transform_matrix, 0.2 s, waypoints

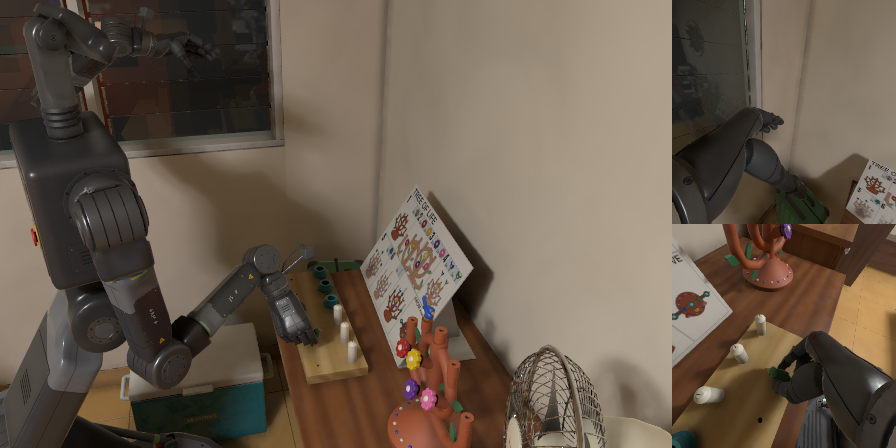R 399 -191 55, 45 10 -89, -19 -96 -20, 7, tips 15 29 125, 16 59 127, 6 44 67, -10 40 59, -21 40 54. L 383 334 576, 65 -39 -66, -70 -64 -31, 96, tips 15 12 123, 21 -106 124, 4 -106 125, -13 -107 122, -28 -104 102. Base. Camera -118 -1155 971, 45 75 -49, 86 -51 1
right matrix: 0.873 -0.191 0.448 0.399 -0.262 -0.960 0.100 -0.191 0.411 -0.204 -0.889 0.055; gripper: 0.007; thumb: 0.015 0.029 0.125; index: 0.016 0.059 0.127; middle: 0.006 0.044 0.067; ring: -0.010 0.040 0.059; little: -0.021 0.040 0.054
left matrix: 0.297 -0.702 0.647 0.383 -0.664 -0.639 -0.388 0.334 0.686 -0.314 -0.656 0.576; gripper: 0.096; thumb: 0.015 0.012 0.123; index: 0.021 -0.106 0.124; middle: 0.004 -0.106 0.125; ring: -0.013 -0.107 0.122; little: -0.028 -0.104 0.102
base: 0.000 0.000 0.000

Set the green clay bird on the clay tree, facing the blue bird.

right matrix: 0.873 -0.192 0.448 0.398 -0.263 -0.960 0.099 -0.193 0.411 -0.204 -0.888 0.083; gripper: 0.000; thumb: 0.016 0.040 0.122; index: 0.017 0.049 0.123; middle: 0.006 0.044 0.065; ring: -0.010 0.041 0.057; little: -0.021 0.041 0.052
left matrix: 0.298 -0.702 0.647 0.383 -0.664 -0.639 -0.388 0.334 0.686 -0.314 -0.657 0.576
